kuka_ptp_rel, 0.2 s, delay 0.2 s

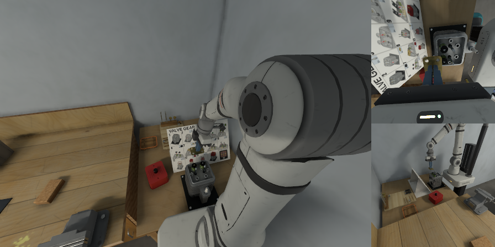R joints 8 -1 132 11 50 72, 393 -16 278, 2 15 -99, -100 -4 -2, 2. Torso joints 523. Base. Camera 6 132 785, 75 -16 -64, -21 -98 0

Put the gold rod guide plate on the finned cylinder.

PTP_REL {A1 0.15, A2 -0.07, A3 0.87, A4 0.16, A5 -0.79, A6 -0.38}
GRIP(0.0)
